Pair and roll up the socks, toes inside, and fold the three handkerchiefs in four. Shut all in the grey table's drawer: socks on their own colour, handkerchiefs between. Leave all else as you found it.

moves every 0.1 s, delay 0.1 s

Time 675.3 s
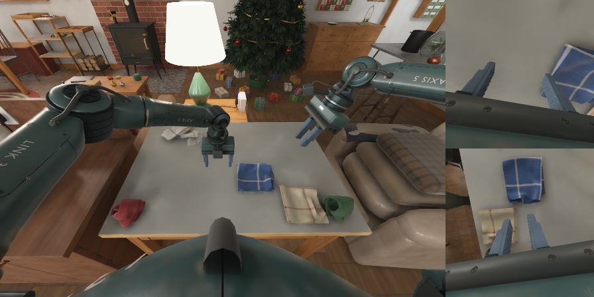C545 R560585343464593497491500600031e617523281 L495623350500600502600500501074e438539310 E500545

R488502502499501514500 L477492524508495500500
R486501502499502515500 L475491526509495501500
R485501503499502517500 L474491527510495501500
R485502503499501518500 L473491527510495501500
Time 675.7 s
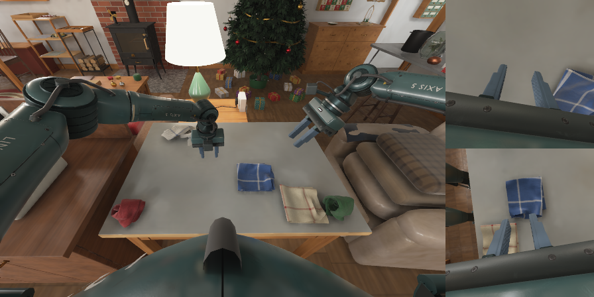C545 R555586344446584496493500600032e618528280 L486620360499599513600500508038e432536309 E500545

R484502503499501518500 L474492527509494501500
R482502504499502519500 L477494525509495501500
R483502504499502519500 L480497522508496502500
R483502503499502519500 L483501519507496502500
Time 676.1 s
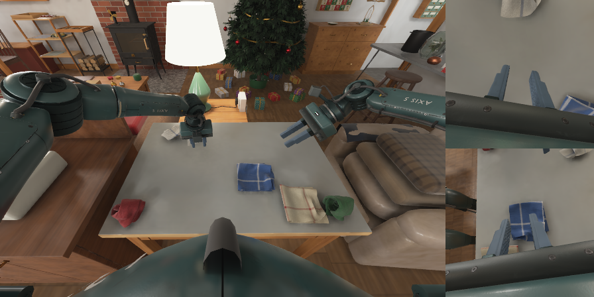C545 R548586345425566496495500600032e619536280 L475616371496596527599500516034e427534308 E500545

R484502502500502518500 L484504517507496501500
R485502503500502517500e497517502 L485507516507496501500
R486502503500502516500e496515503 L486510515506497502500
R487502502500501515500 L488512514505497502500
